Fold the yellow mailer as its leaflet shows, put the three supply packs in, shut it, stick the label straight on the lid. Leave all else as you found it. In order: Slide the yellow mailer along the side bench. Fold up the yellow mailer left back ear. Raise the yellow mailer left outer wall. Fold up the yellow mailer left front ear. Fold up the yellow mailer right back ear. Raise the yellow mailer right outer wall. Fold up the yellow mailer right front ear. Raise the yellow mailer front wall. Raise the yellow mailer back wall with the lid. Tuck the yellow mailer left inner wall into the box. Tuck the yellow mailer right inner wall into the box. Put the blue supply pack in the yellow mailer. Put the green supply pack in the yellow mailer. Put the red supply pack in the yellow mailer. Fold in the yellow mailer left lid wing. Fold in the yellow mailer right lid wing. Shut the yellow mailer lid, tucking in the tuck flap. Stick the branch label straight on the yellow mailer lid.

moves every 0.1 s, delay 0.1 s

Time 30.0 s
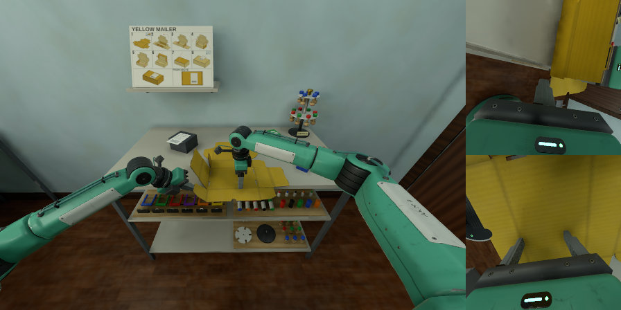C535 R507624379500600500496500600084e586572330 L461617361555576535580441502000e358598287 E500535

L528491499500500511500
L529497499499500510500
L529504499499501509500
L527509499500501507500
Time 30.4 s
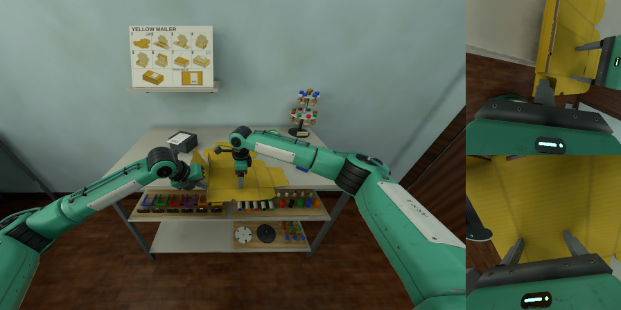C535 R506624379500600500496500600084e585572330 L473615361543583535589454502000e369597301 E500535

L523516500500500505500
L518520501
L510514501500500501500
L503501500
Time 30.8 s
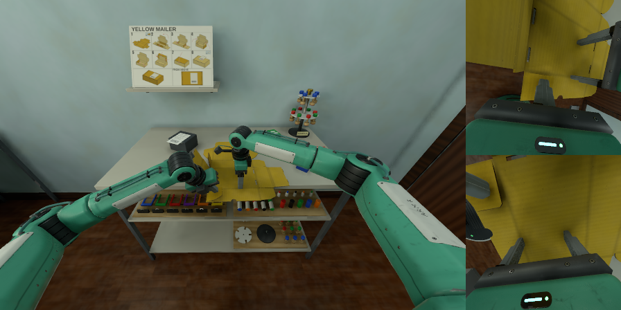C535 R506624379500600500496500600084e585572330 L482622361538586534591459502000e378599308 E500535

L497474500e498485506
L494453500500501500510
L494456503500508503509
R500503498 L497473507500517506518
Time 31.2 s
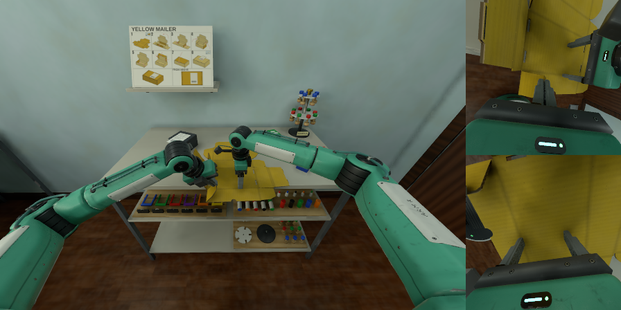C535 R506624379500600500496500600084e585572330 L480609361538586534592460499010e379594311 E500535

R501484498e499490501 L502487511501524509500
R503464499497503501488e501481501 L505496513501528510516
R512462503497513505500 L508500512501530511500
R522476507496522508476 L508501512501531512512
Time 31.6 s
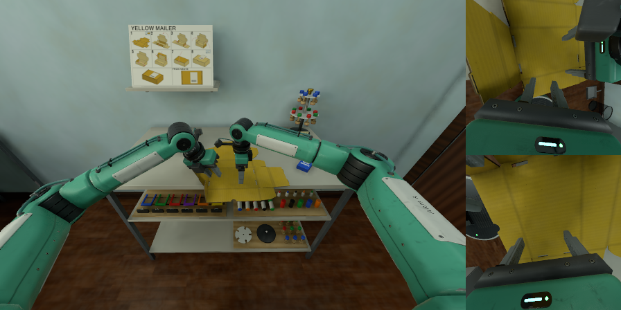C535 R507614378499600498500502600084e586567330 L481604366536591521590472465032e383586315 E500535

R527485510495526510500 L509501513501531512500
R527487511496527510465 L508501513501531511512
R526486510496528510500 L507501512501531511500
R525485510496528510477e524502490 L507501512501530511512
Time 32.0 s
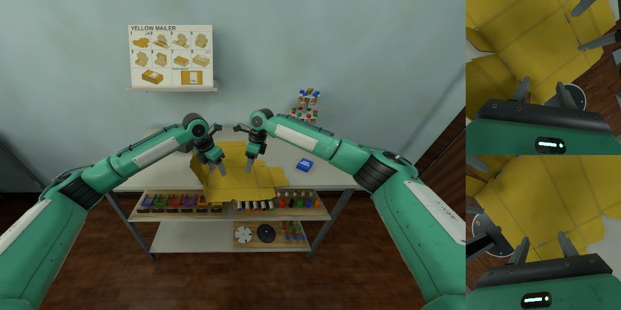C535 R518608383483598495537511592051e596568326 L484605372527596507567486427056e392581322 E500535

R525488511495527510500e522503490 L507501513501530511500
R525492514493525511491e518506491 L507502513501531512512
R523498519490523512500e510510494 L507502513502531512500
R521503523487522514490e503512497 L507503512502529511504
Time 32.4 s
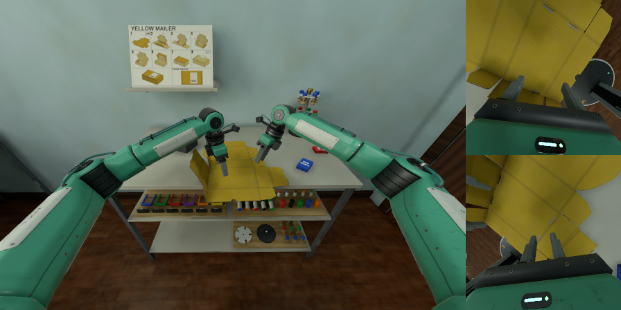C535 R529604389466594496567527569029e606569322 L487606378511599498529495405080e405575329 E500535

R520506525486521515500 L505519509501522508500
R520507526486521515491 L503535505500513504500
R519507525486520514500 L500543501500506502500
R519507525486520514491 L499539500
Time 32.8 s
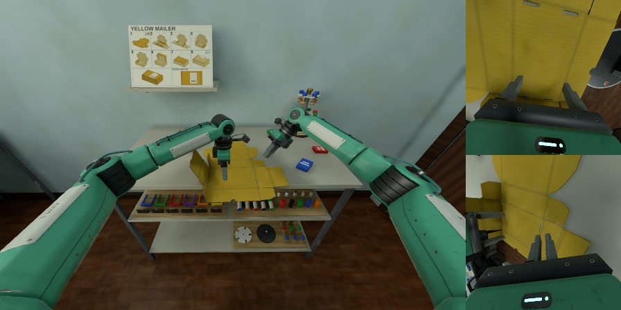C535 R538607400444582492575555537009e607575320 L489617381500600497502497400084e413574331 E500535

R519506525486521515500 L499524499
R519506523488520514500
R511504514493512508500
R503501505
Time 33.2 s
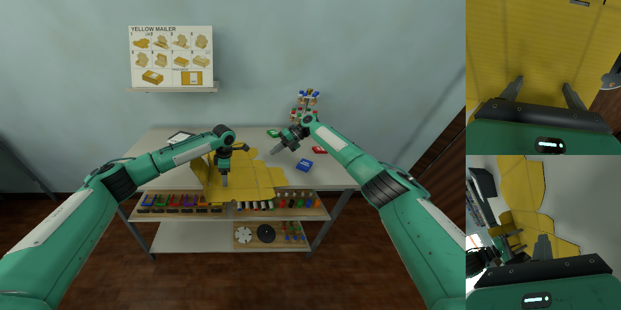C535 R546609411426567496567574504000e604580321 L489624382499600499501499400084e413579330 E500535

R499498500500501500500
hold
hold
L499504495e498500499
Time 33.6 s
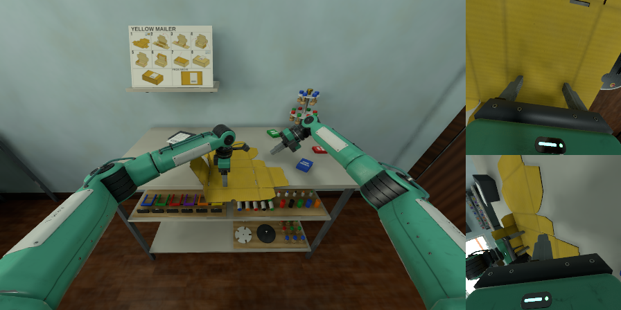C535 R547609411426567497567574502000e604580321 L489624382499600500501500400084e413579330 E500535

R499501499 L499504492499499500500
R497509496500500503500 L500503492504499500500
R495518493500500506500 L500501495510499500500
R495524492500500508500 L500500496513500500500
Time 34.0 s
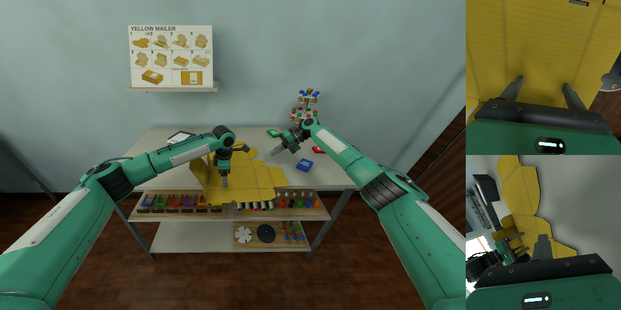C535 R546612410424565497565576502000e604582321 L489624380500600504502504400084e411578330 E500535

R495522493500500508500e499517496 L500500497514500500500
R497513495499500505500 L500500498514500500500
R496504498 L500500498513500500500
R484502499 L499501498508500500500
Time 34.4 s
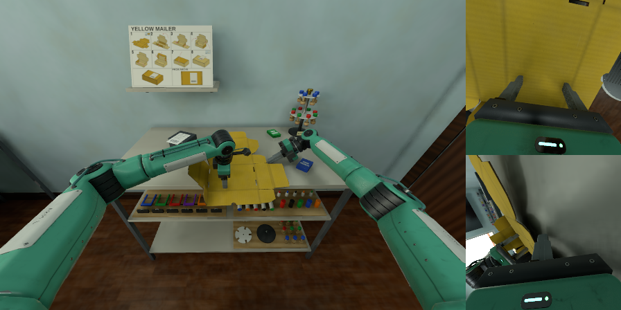C535 R544620409418557497557582502000e606589318 L489622380499597524502524403084e406578329 E500535

R473504498 L499503499
R477503498 L499506499495499500500
R488501499 L499508499489499500500
R496500499 L500509500487500500500
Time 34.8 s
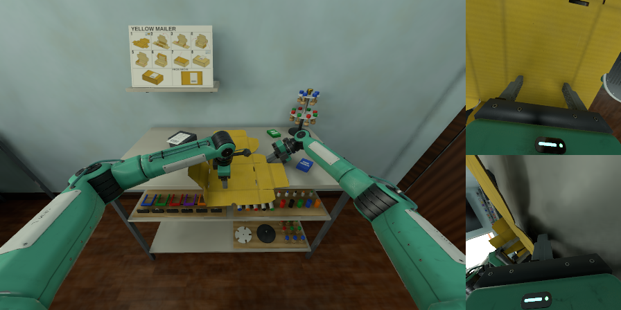C535 R536621408418557496557582502000e603591319 L489622380499597523502523403084e406578329 E500535

L500510499487500499500
L500510499487500499500
R498497499501500499500 L500510499488500500500
R492489499501500493500 L500509499493499500500
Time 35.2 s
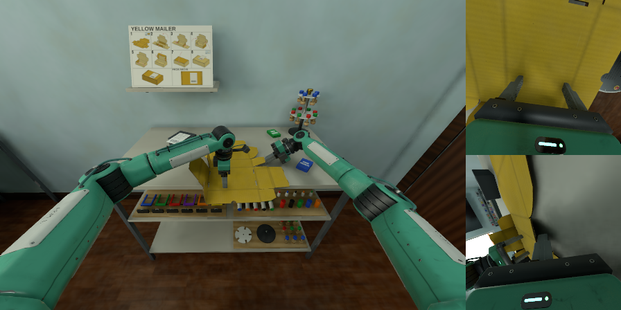C535 R535622408418558496558582502000e602591319 L489624380500600502502502400084e411579330 E500535

R486481499501500486500
R480482499501500482500
R477487499500500482500
R475492498500500482500
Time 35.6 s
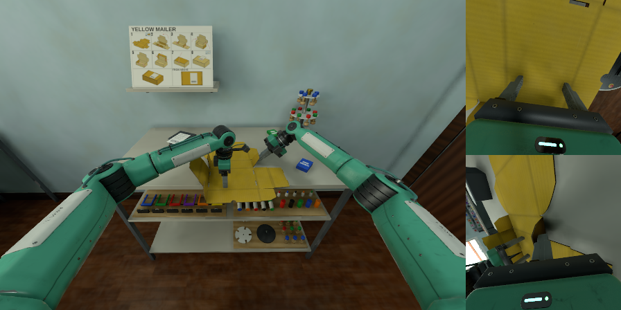C535 R529615408432573498573568503000e601584322 L489624380500600500503500400084e412579331 E500535

R473496498501500482500e476476514
R473502498501499484500
R474508499501500486500
R477517498500500490500
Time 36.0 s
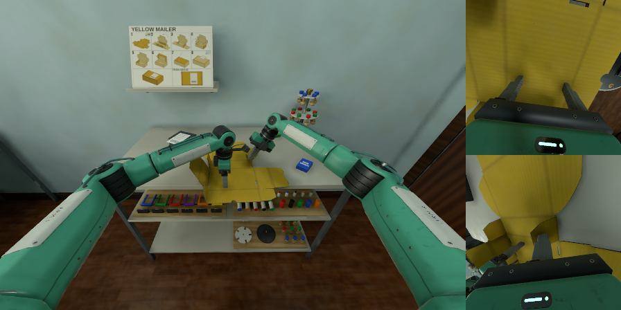C535 R518615408452588498588548504000e592575328 L490624380500600500503500400084e412579331 E500535

R481521498500500494500
R490515499
R498501500
R503476500
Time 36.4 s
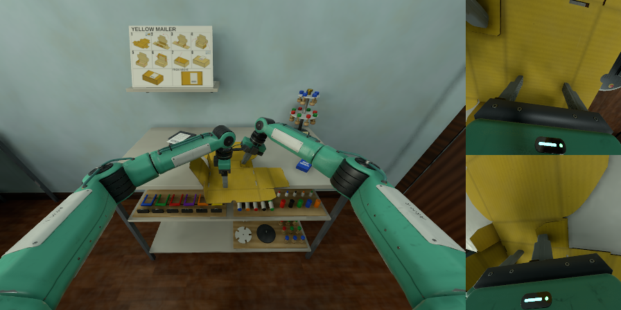C535 R512621407460591498591541503000e584575330 L490624380500600500503500400084e413579331 E500535

R508455499501500500500e506478501
R517454491504501498500e524477495
R528467481508503496500e544484487
R536482472513505494500
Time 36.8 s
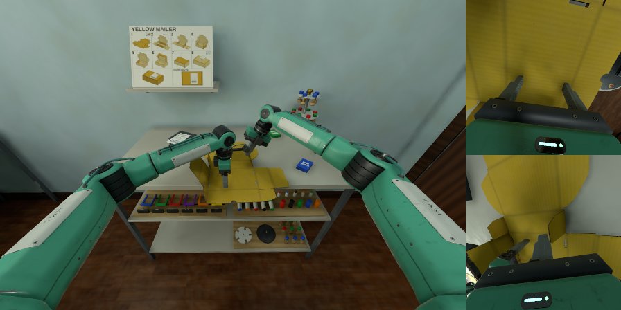C535 R517606405462592503592538504000e590568329 L490624380500600500503500400084e413579330 E500535

R540492464517506492500
R537503458520506490500
R532509456521506490500
R528515455521505489500
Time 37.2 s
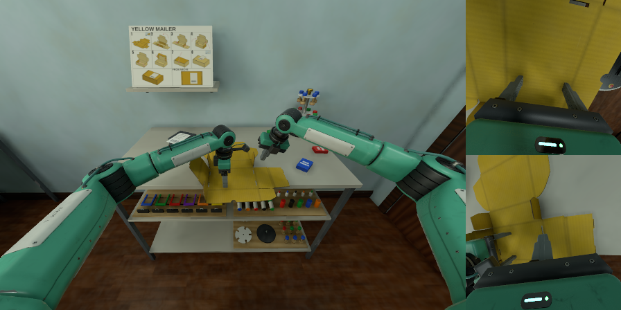C535 R533604389475592531597525504000e616565317 L489624380500600500503500400084e412579331 E500535

R526518454521503489500
R522521454519502489500e530506471
R519524455517502489500
R513532465515501491500
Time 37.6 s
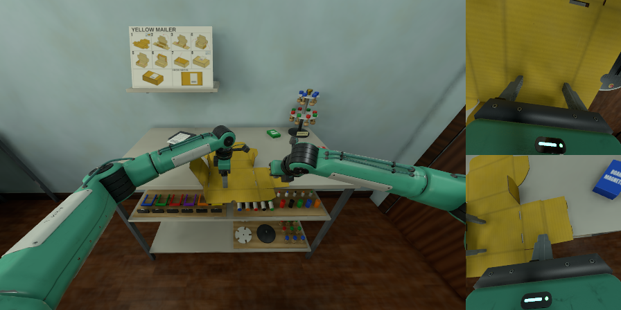C535 R544613369491581558600508504000e633568302 L489625381500600500503500400084e412580331 E500535

R507541477511501494500
R503543491507501497500
R499539503505500499500e496519501
R498525516
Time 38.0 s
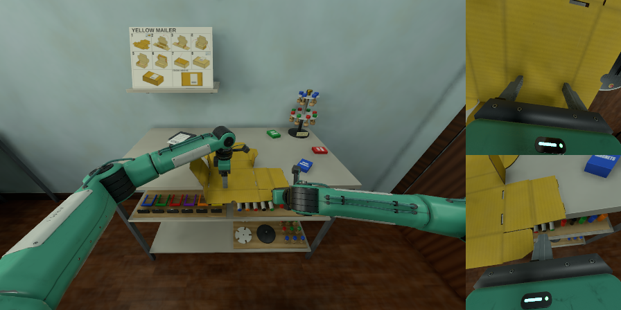C535 R547630361497572570600500503000e636577297 L489625381500600500503500400084e412580331 E500535

R498506524
R497484519
R495468509
R488462502500500501500
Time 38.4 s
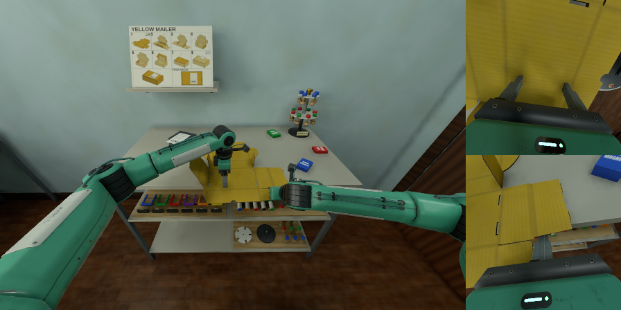C535 R546629368497571571600500504000e634578299 L489624381500600500503500400084e412579331 E500535

R480463500500500503500e491484513
R469468499500500508500
R462476499500500512500
R457487498499499514500 L499507498
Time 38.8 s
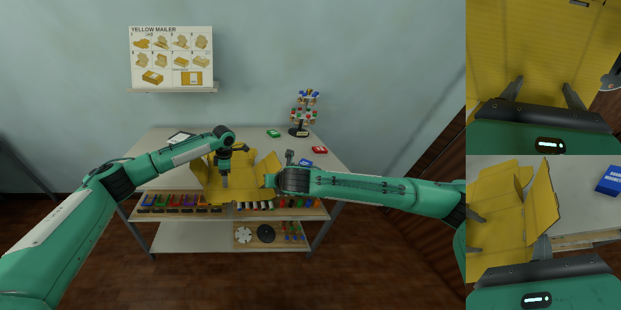C535 R537614368492570571600508503000e631572304 L489624381500600500503500400084e412579331 E500535

R455497498499499514500e479509517
R460505498500500509500e476510518
R468508499
R481506499
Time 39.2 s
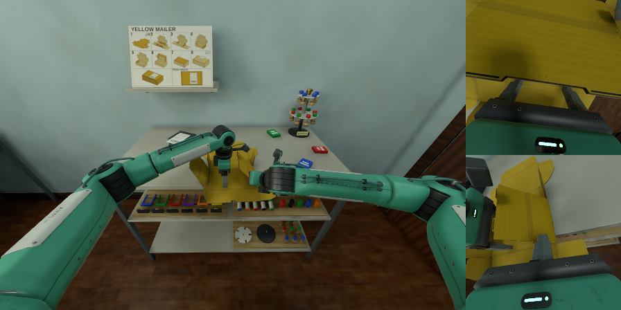C535 R520614368481569570597523503000e622575311 L489624381500600500503500400084e412579331 E500535

hold
hold
hold
R520495494500499497500
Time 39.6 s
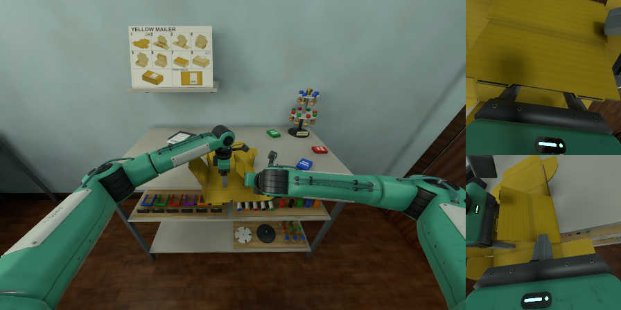C535 R517615368481569570597523503000e619577313 L489624381500600500503500400084e412579331 E500535

R542492488499499495500
R549498486496498498500e541489465
R541508488491496504500e541491461
R531516493486494512500
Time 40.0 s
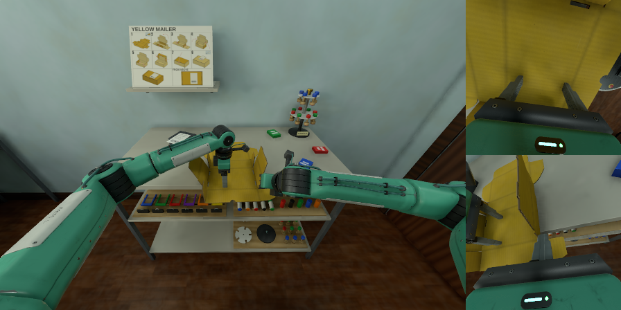C535 R533614363482572567598521505000e630574304 L489624381500600500503500400084e412579331 E500535

R524519498483492520500
R522519499481492523500
R520519500482493524500
R511526502486494520500
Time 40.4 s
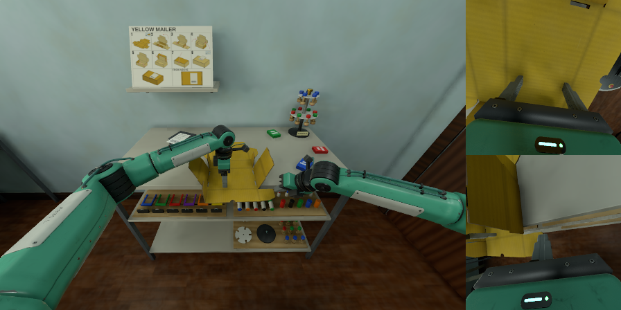C535 R544622362454577544587549506000e644573287 L489624381500600500503500400084e412579331 E500535

R501532503490496514500
R486529501494498507500
R477518499
R480498498
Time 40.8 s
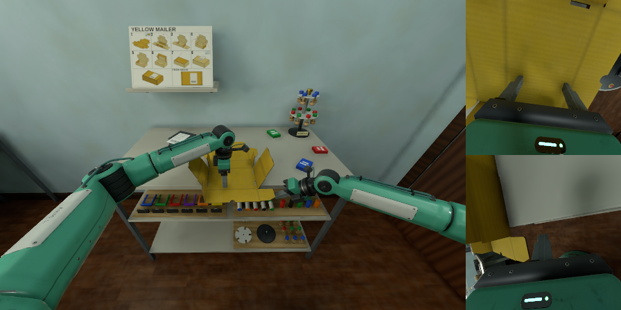C535 R542634363438572532576564503000e645579283 L489624381499600500503500400084e412579331 E500535

R490480497e498492506
R496470496e502485502
R497469496
R492471497500499497500
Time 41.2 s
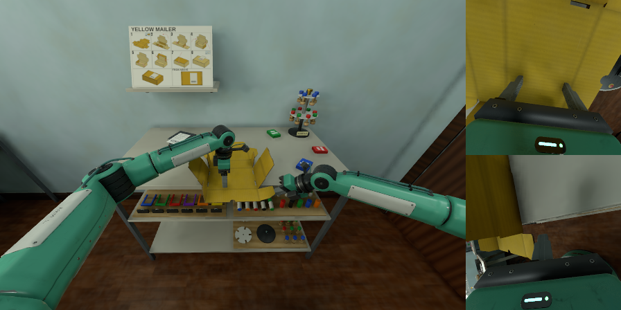C535 R539626362439572532577564502000e644577286 L489624381499600500503500400084e412579331 E500535

R486473497500499493500
R479479496500500491500
R474485496501500490500
R472492497501500490500
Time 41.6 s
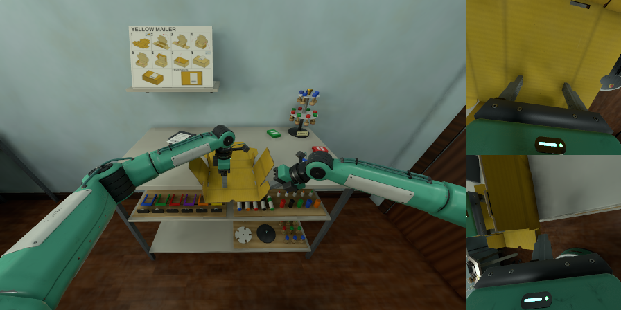C535 R532616360446578532583556503000e641572292 L489624381499600500503500400084e412579331 E500535

R470497497500500490500
R470504497500500491500
R472509499500500493500
R477516501500500495500e476504521
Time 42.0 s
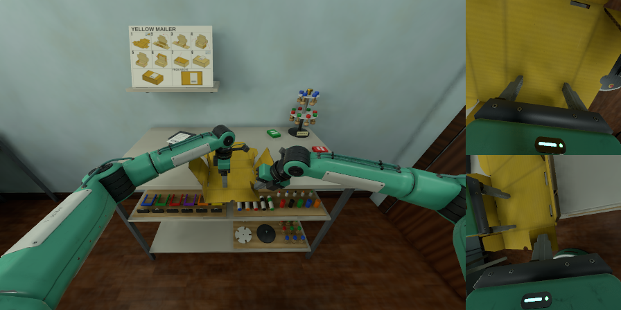C535 R520616359458585532590544503000e630569305 L489624381500600500503500400084e412579331 E500535

R482520502e481506515
R490514501
R496506500
hold
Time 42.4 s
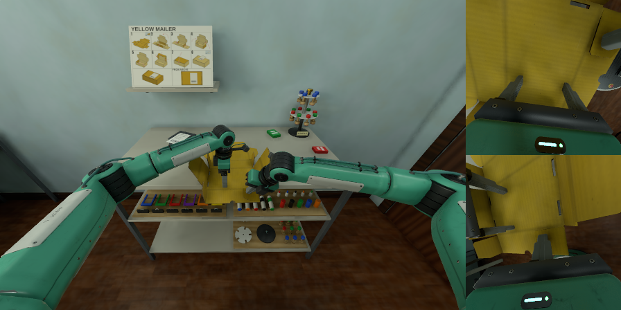C535 R514622360461586532591541503000e623571311 L489624381500600500503500400084e412579331 E500535

hold
R500475500
R501451501500499500510
R501445504500497498506e497470504
R501455508499493496505
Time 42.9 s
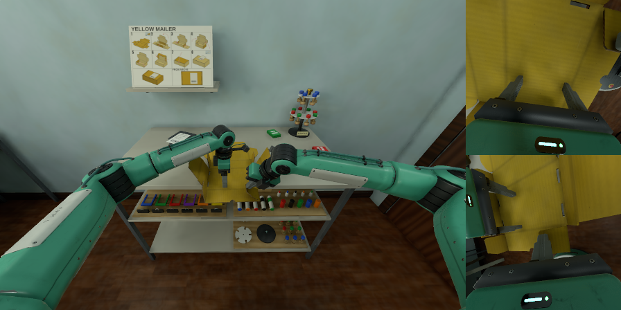C535 R514612360461586532591540504008e623567311 L489624381500600500503500400084e412579330 E500535

R502473519498484491500
R505491528497476486510 L500504497
R506499532496473484500 L500490498
R507500532496473484510 L503475495499501499507
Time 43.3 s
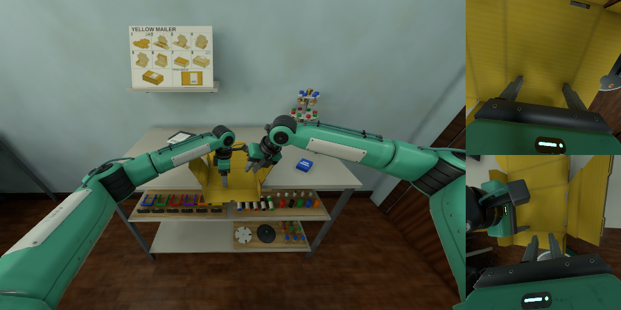C535 R516600368466592522593529523023e617558316 L489624381500600500503500400084e412579330 E500535

R507498531497473484500 L515474482504501493500e492493499
R507498531498473484509 L527486468508501488513
R507499531497473484500 L532494463509502485500
R507501532497473485510 L534495463510502484507
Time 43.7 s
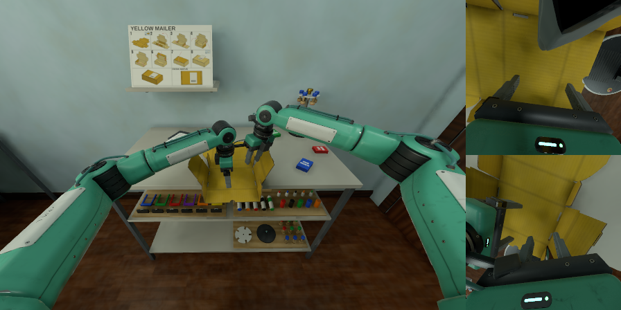C535 R519600382483598506581510558042e602554324 L495617373508600505502505400099e409578329 E500535

R506503531498471489500e461495512 L533496463510501484500
R505505529499470494510e466499510 L531496465509501485500
R504506527499469498500e470505508 L520496477506501491500
R504508526498469500510e468507508
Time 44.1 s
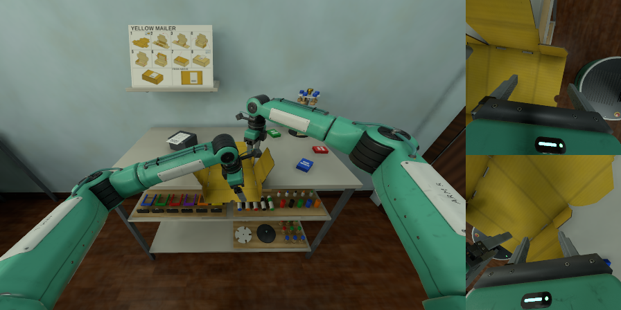C535 R522600396499600497550503586062e586551329 L510615358531593519502519402106e405585327 E500535

R504510526498469501500e465507508 L501500499
R503509524498471501500
R502504514499481501500
R501500504
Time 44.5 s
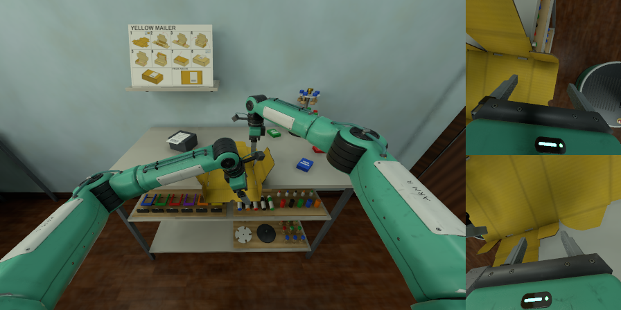C535 R523604407500600492507508599072e573553332 L511614356533592520502521402106e405586326 E500535

hold
L500500499
hold
hold
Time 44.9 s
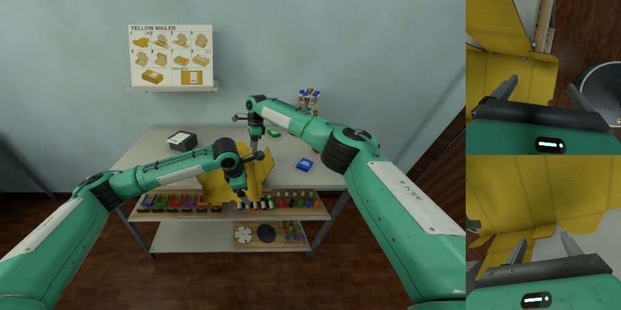C535 R524604409500600492501508600072e571554332 L511614356533592520502521402106e405586326 E500535

L499500499
L499500500
hold
L500500499
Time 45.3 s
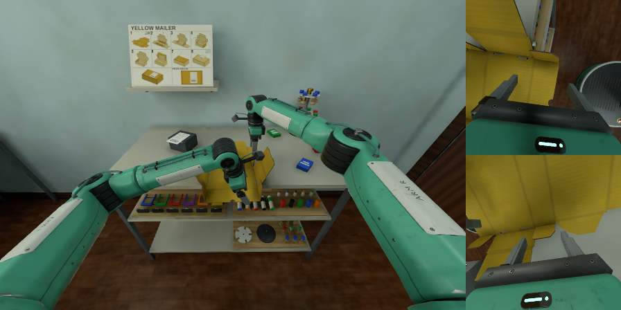C535 R524604409500600492501508600072e571554332 L511615356533592520502521402106e405586326 E500535

hold
hold
L501514500514500500500
L501527503527500501494
L500530515531500501500
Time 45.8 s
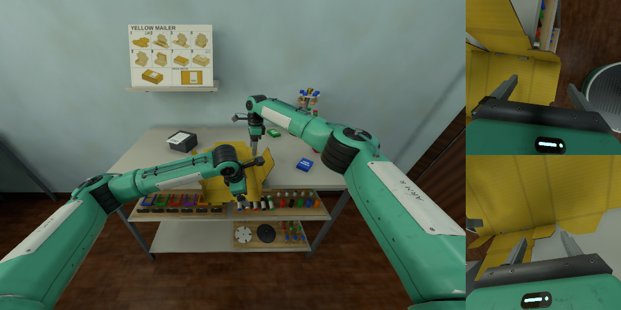C535 R524604409500600492501508600072e571554332 L511619356533589533502534406106e404587326 E500535

L500527527528500501496
L500527523518501500500
L500525512508501500489
L499514506503500500500
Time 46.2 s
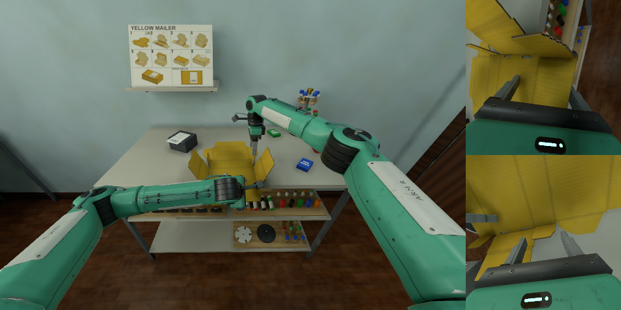C535 R524604409500600492501508600072e571554332 L512630366533573560502563423088e402596322 E500535

L499511504498499501492
L499508504493499501500
L499508502488500501500e502493503
R500500500 L499506501483500500500e503491504
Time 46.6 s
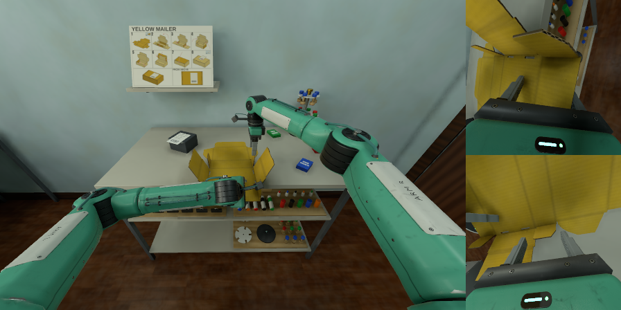C535 R524604409500600493501507600072e571554333 L512630368533572561502565424080e402597323 E500535

L499505500480499500495e505490505
L499505499478499500500
L499505499477500500495
L499504500477500501500
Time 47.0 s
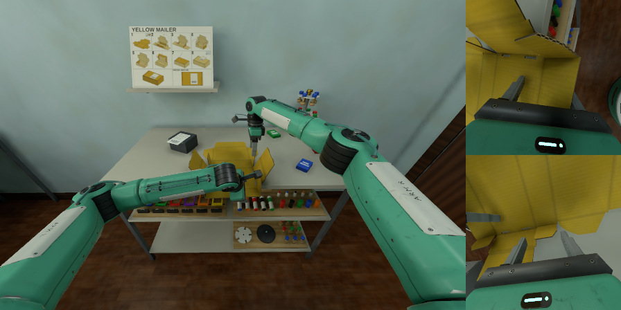C535 R524605409500600493501507600072e571554333 L512628367534583544502546411077e403592325 E500535

L499504501477499501490
L499504502477499500500
L499505501477500500487
L499506504479500500500
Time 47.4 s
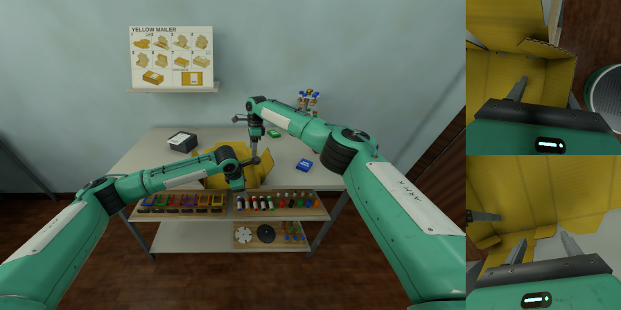C535 R523605409500600493501507600072e571554333 L511626369535591521502522402060e406589326 E500535

L500507503482500500486
L500508505487500501500
L500510503491500501500
hold
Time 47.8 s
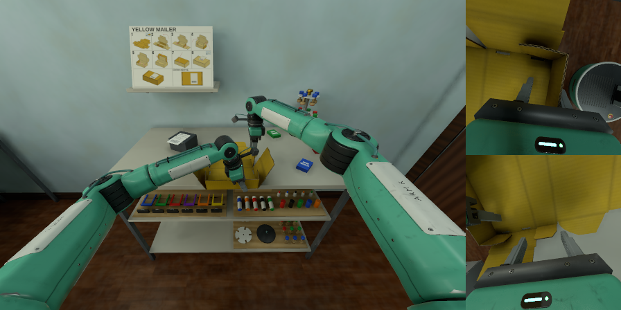C535 R524604409500600493501507600072e571554333 L511624370535594505502505400043e410588328 E500535

L500511502
hold
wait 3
R501501501
R501502502
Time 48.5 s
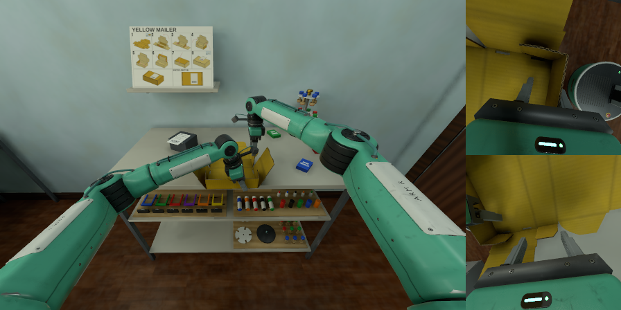C535 R524604409500600493501507600072e571554334 L511624371535594504502503400043e411588329 E500535

hold
hold
hold
R501523501
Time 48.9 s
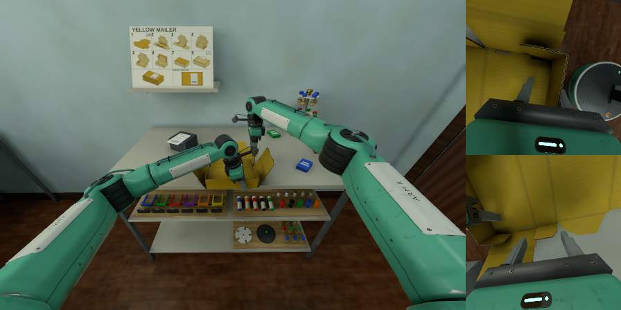C535 R524605410500600493501507600072e570555334 L511624371535594504502503400043e411588329 E500535

R501541501
R502528493500499500500
R502499482500498500500
R501484476500497500500
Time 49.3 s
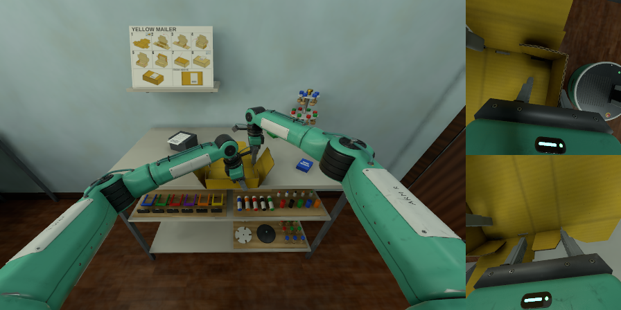C535 R524615408500600493500507600074e572561333 L511624371535594504502503400042e411588328 E500535

R500485472499495500500
R500490470497495500500e521493495
R501494469495495500500
R501500468493495499500
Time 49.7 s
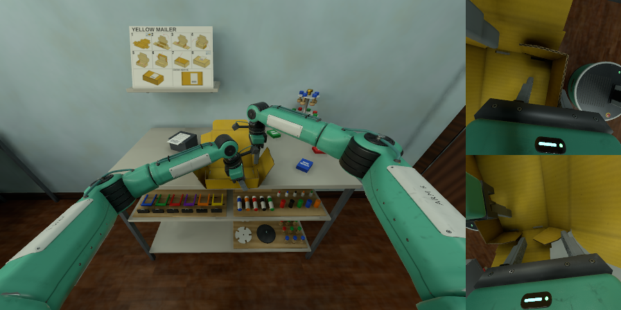C535 R524607398500600494494506600073e584556331 L511624371535594504502503400043e411588329 E500535

R501505470491495499497
R500510476494495500500
R500513483499496500496
R498516490505497501500
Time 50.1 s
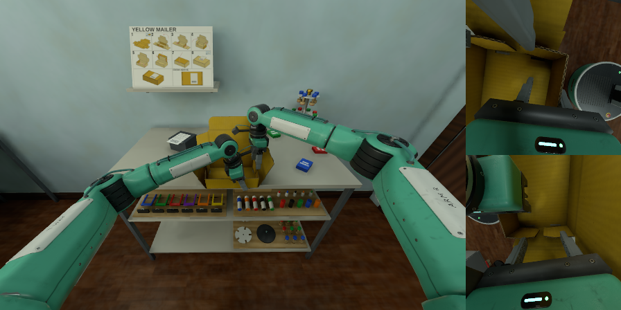C535 R525608387502599490488510599068e590556330 L511624372535594504502503400043e411588329 E500535

R498517495509498502500
R497516496505498501500
R498516496501499500500
hold
